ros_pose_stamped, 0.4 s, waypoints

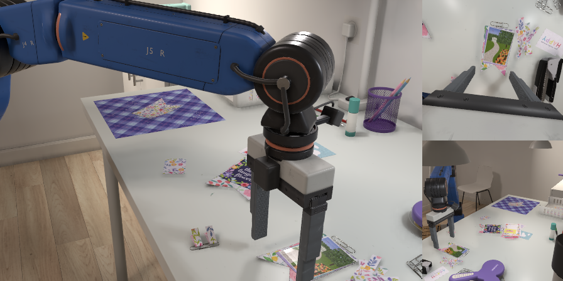R 241 -913 38, 1 0 -100, -64 -77 -1, 101. Camera -297 -1015 463, 85 33 -42, 37 -93 0
pose: {position: {x: 0.2409, y: -0.9128, z: 0.0378}, orientation: {x: -0.940, y: 0.340, z: -0.004, w: 0.003}}
gripper: {position: 0.1007}

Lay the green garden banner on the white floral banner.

pose: {position: {x: 0.2412, y: -0.9133, z: 0.0083}, orientation: {x: -0.940, y: 0.340, z: -0.004, w: 0.003}}
